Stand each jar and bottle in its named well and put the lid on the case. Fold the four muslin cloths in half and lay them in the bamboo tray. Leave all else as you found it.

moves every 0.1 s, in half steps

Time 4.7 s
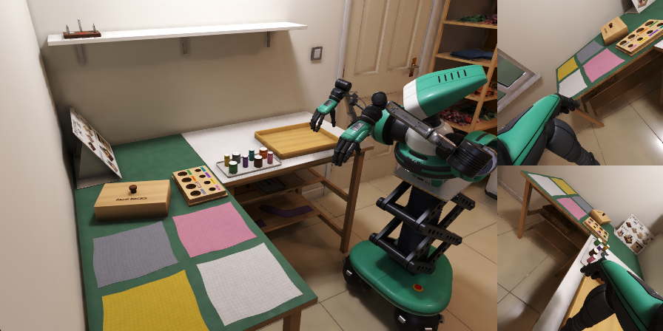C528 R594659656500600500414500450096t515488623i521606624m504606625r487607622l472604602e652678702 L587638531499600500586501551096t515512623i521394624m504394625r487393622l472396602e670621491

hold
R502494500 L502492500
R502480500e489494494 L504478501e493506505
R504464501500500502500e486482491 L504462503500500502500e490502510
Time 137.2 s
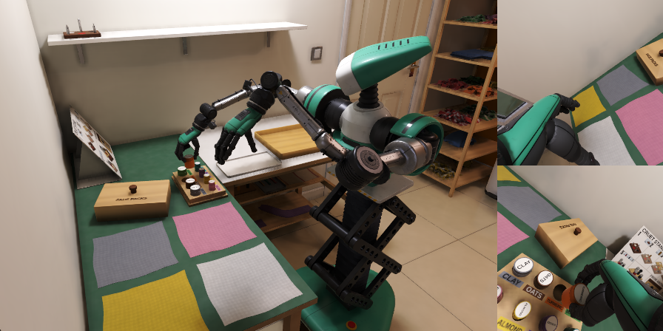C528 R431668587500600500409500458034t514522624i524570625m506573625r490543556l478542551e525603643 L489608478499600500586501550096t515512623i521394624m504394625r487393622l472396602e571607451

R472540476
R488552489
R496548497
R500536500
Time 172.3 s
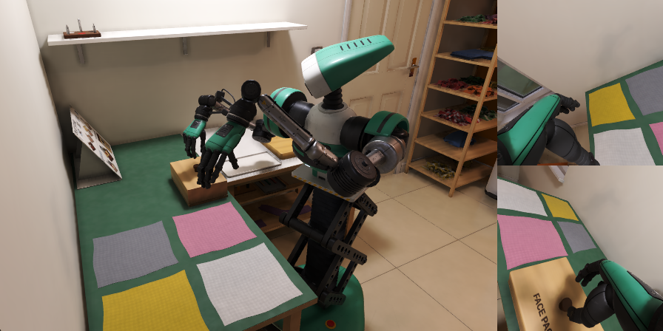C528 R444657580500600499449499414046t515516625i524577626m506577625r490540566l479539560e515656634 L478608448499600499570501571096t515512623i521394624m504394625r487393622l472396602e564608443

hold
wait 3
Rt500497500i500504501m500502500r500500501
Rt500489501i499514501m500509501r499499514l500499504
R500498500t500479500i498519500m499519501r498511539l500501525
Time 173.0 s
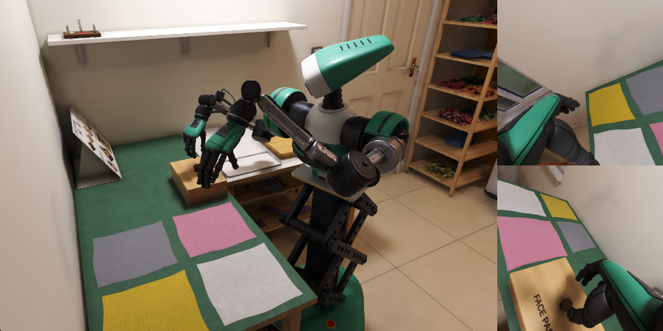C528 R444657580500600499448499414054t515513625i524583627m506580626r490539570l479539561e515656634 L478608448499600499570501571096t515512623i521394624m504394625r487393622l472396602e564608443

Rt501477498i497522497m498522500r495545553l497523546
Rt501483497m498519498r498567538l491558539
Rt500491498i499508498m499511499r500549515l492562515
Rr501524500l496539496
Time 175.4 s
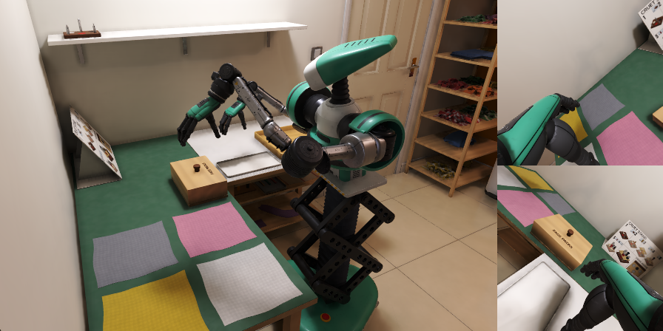C528 R481657641500600499418499443096t515488623i521605624m504606626r487607622l472603603e568656663 L459608507499600500593501537096t515512623i521394624m504394625r487393622l472396602e536608468

hold
R500500500
hold
hold
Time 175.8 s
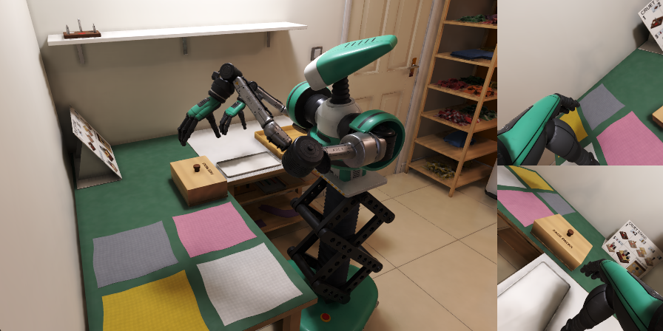C528 R481657641500600499418499442096t515488623i521605624m504606626r487607622l472603603e568656663 L459608507499600500593501537096t515512623i521394624m504394625r487393622l472396602e536608468

hold
hold
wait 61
R497500483t500507502i500494502m500498500r500498500l500498501 L503508496t500498501i500502501m500502500r500502500l500501501
R493498466t500512502i500487502m500492500r500492500l500493503 L506518493t500493501i500507501m500508500r500508500l500505503e510506482
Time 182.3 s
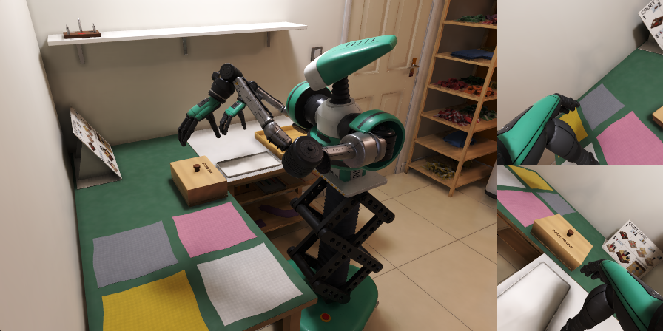C528 R481657641500600499418499443096t515488623i521605624m504606626r487607622l472603603e568656663 L459608507499600500593501537096t515512623i521394624m504394625r487393622l472396602e536608468

R489498445t500515501i500484501m500489500r500488500l500490505 L509532487500502500500t500489501i500511501m500512500r500512500l500508504e516506471
R486496428t500511500m500489500r500488500l500488504 L511540486t500488500i500513500m500512500r500512500l500508504e516516471
R484496417t500508499i500491499m500489499r500488500l500495502 L513546484t500488500i500511500m500512500r500512500l501508504e516526473
R483498415500502500500t500504500i500496500m500488500r500488500l500496501 L513548484500502498500t500488500i500511500m500512500r500512500l501508503
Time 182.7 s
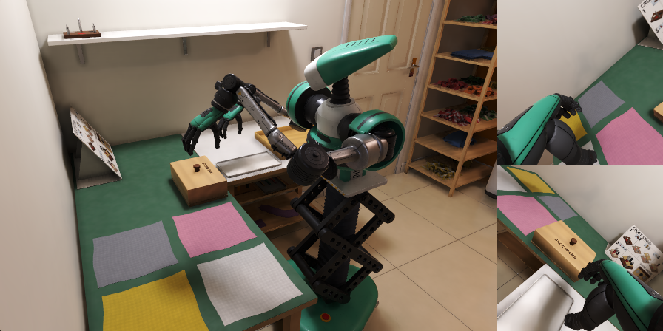C528 R479656628500600499418500442072t515504625i521588625m504594626r488593622l472589609e563654665 L461616504499600500593501536076t515499624i521409625m504407625r488407622l472404607e539612462

R481498412t500505500i500495500m500494500r500495500l500497500 L513546484t500494500i500503500m500502500r500507500l501508502
R481498412t500505500m500495500r500496500 L513550484500502500500t500484500i500508500m500504500r500504500l500506500
R483498413t500503500m499500500 L514550482500502500500t500498500i500503500m500503500l499501499
R483496413t501512499i500493500m500496500 L514548482t500491500i500506500m500505500l499500499
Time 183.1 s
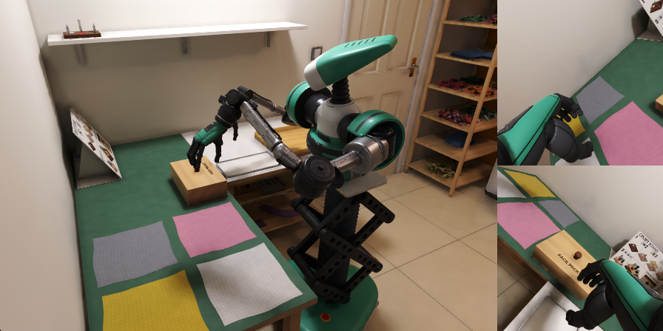C528 R474656608500600500418500443058t515511625i521582625m504584625r488584622l472585609e552647668 L465627500499600500594501534052t515484624i521419626m504416625r488416622l473416610e544619456

R483496413t500502500i500498500m500499500 L514548482500502498500t500505500i500499500m500502500r500501500
R481498412t500498500i500501500m500498500e426420513 L513548484500504500500
R481498412i500504500 L513548484
R481496412498502500500t500497500 L514550482500502500500
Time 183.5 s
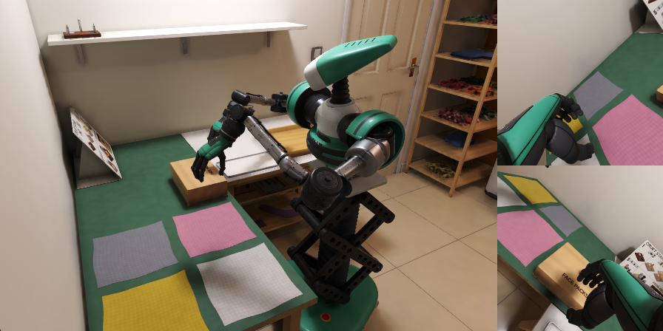C528 R470656589500600500418500443055t515512624i521581625m504582625r488583622l472585609e536631671 L467638497499600500595501533055t515488624i521418626m504418625r488417622l472415609e549625452

R483496415 L514550482500502498500
R480498416e426324461 L514548482
R480498416498502502500e432338435 L514548482500502500500
R481496414e435376417 L514550482
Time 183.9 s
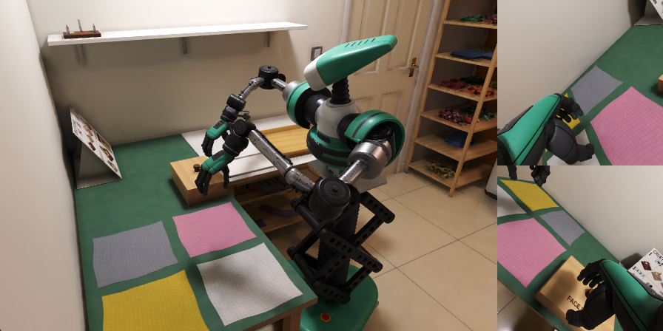C528 R466655572500600501417501444056t515511624i521582625m504582625r488583622l472585609e520596663 L470648493500600500595500531056t515489624i521418626m504418625r488417622l472415609e554631448

R481494412e441408410 L513548484500502500500
R481496412e445432407 L513550486500502500500
R479496412500502500500e450450406 L511548488500502500500
R480498410e454464407 L510550490500502498500
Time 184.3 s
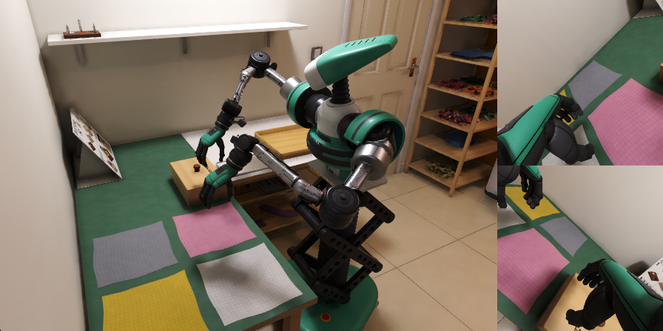C528 R462655553500600501416501445056t515511624i521582625m504582625r488583622l472585609e508579644 L473659490500600500595500530056t515489624i521418626m504418625r488417622l472415609e560635445

R481502411e458482414 L508552491
R480508416e458504424 L506550493
R483534435e460522437 L505554497
R485558454 L500552498
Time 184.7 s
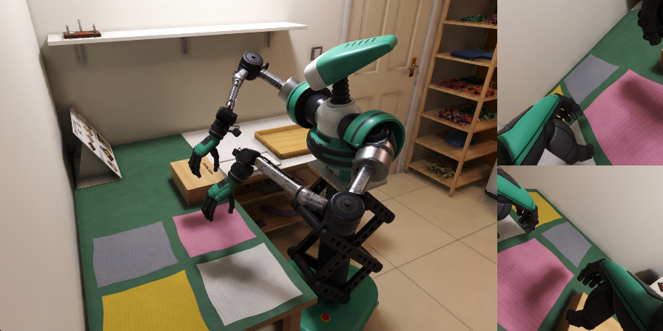C528 R458657538501600501416501445056t515511624i521582625m504582625r488583622l472585609e499579627 L474668489501600500596500529056t515489624i521418626m504418625r488417622l472415609e564639444

R486578477 L502554500
R489586494 L500552500
R492584500 L500550500
R494578501 L502546500
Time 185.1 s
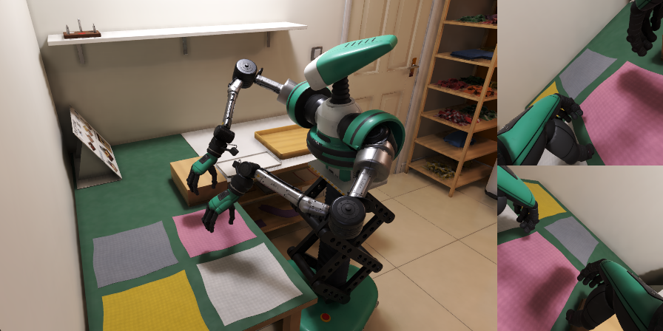C528 R455675533501600501416501445056t515511624i521582625m504582625r488583622l472585609e493586620 L474681489501600500596499529056t515489624i521418626m504418625r488417622l472415609e566643445

R496562501 L502536500
R496544501 L500528500
R498522502 L500514500
hold
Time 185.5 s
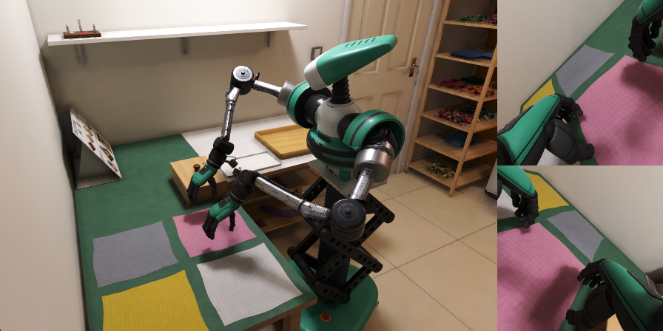C528 R455686533500600500416500445056t515511624i521582625m504582625r488583622l472585609e491591617 L474687489501600500596499529056t515489624i521418626m504418625r488417622l472415609e567646446

hold
hold
R500500500
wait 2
R500500502
hold
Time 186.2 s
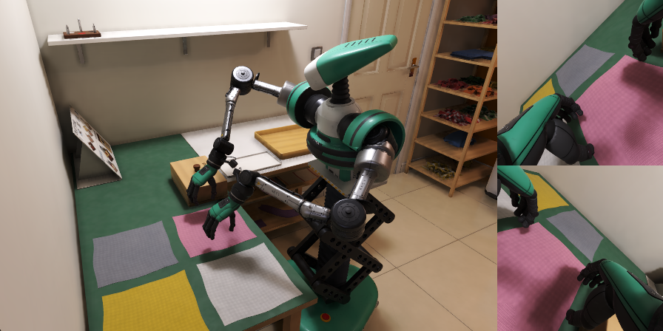C528 R454686533500600500416500445056t515511624i521582625m504582625r488583622l472585609e491591617 L474687489500600500596500529056t515489624i521418626m504418625r488417622l472415609e567646446

R500500500
hold
R500496500
R500482500
R500464500
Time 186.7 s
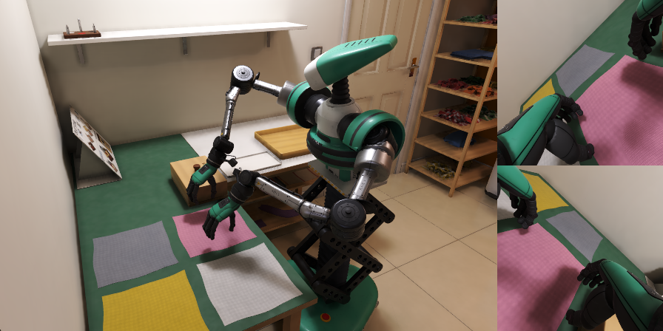C528 R454684533500600500416500445056t515511624i521582625m504582625r488583622l472585609e491591618 L474687489500600500596500529056t515489624i521418626m504418625r488417622l472415609e567646446

R500442500
R502426500
R500414500e520466524
R498412502e516486534
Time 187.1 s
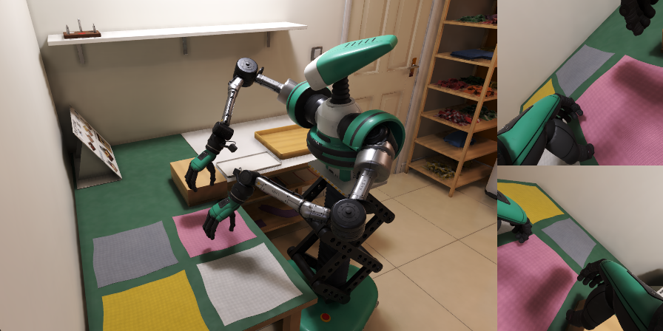C528 R454667533500600500416500445056t515511624i521582625m504582625r488583622l472585609e495584621 L474687489500600500596500529056t515489624i521418626m504418625r488417622l472415609e567646446

R497414516500502500500e518490542
R493420533500506500500e523486548
R487432553500510500500
R486448569500512500500
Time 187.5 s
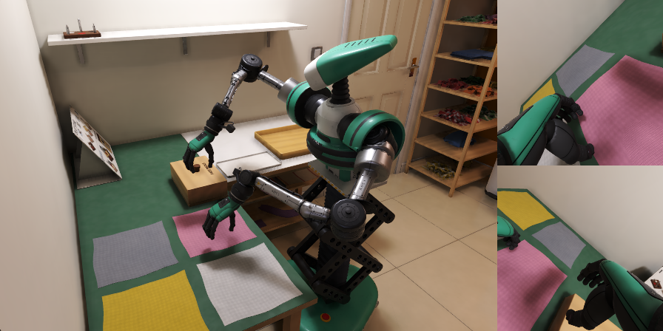C528 R453652542500600500413500450056t515511624i521582625m504582625r488583622l472585609e499581631 L474687489500600500596500529056t515489624i521418626m504418625r488417622l472415609e567646446

R483460574500512500500
R484466570500512500500
R486474556502510498500
R492480541502508498500
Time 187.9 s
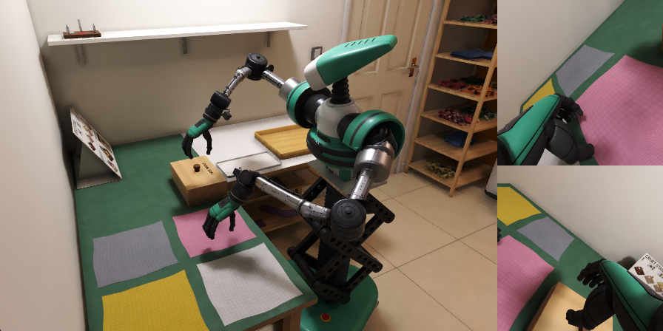C528 R450645555500600500410500457056t515511624i521582625m504582625r488583622l472585609e505582643 L474687489500600500596500529056t515489624i521418626m504418625r488417622l472415609e567646446

R496490522
hold
hold
hold
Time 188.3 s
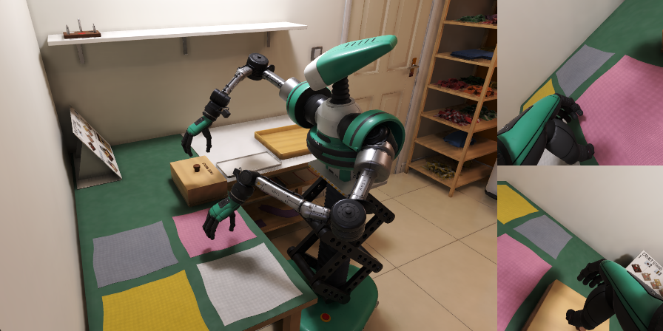C528 R449645557500600500409500458056t515511624i521582625m504582625r488583622l472585609e507583645 L474687489500600500596500530056t515489624i521418626m504418625r488417622l472415609e567646446

R500498500
R498496508500502500500
R492496517500504502500
R488494530500506502500
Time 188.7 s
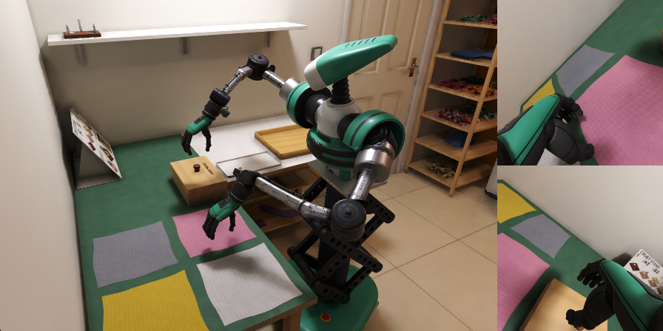C528 R449644559500600500409500459056t515511624i521582625m504582625r488583622l472585609e507583646 L474687489500600500596500529056t515489624i521418626m504418625r488417622l472415609e567646446

R485490544500510500500e518502522
R483488556500512500500e523502527
R481490565500514500500e526506532
R481490574498516500500e529512537
